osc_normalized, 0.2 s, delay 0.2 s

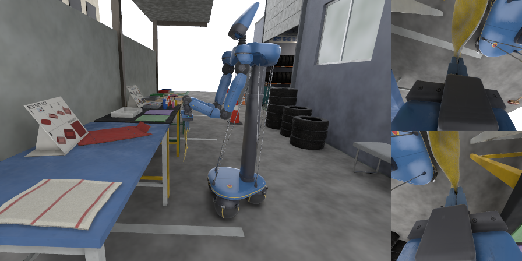R 472 -109 793, 0 0 -100, 100 0 0, 6. L 471 85 791, 0 0 -100, -100 -1 0, 4. Base. Camera 573 1786 1232, -10 -96 -26, -100 9 3

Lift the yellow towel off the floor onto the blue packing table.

[-0.002, -0.005, 0.118, 0.000, 0.000, 0.000, 0.86, 0.002, -0.001, 0.113, 0.000, 0.000, 0.000, 1.00, 0.000, 0.000, 0.000]
